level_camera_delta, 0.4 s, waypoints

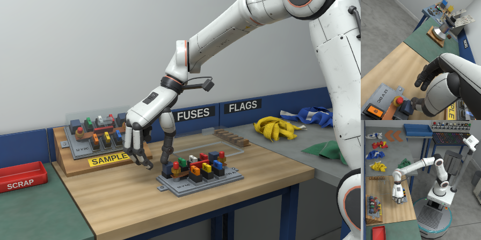R -80 345 882, 2 100 6, -86 5 -50, 28, tips 22 32 176, 32 81 175, 8 81 174, -14 57 91, -30 56 82. Base. Camera 415, 0 26 97, 100 2 0

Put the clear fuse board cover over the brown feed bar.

R496516495497499504499t499509500i501510503m500510504r500500501l500500501 B500500501
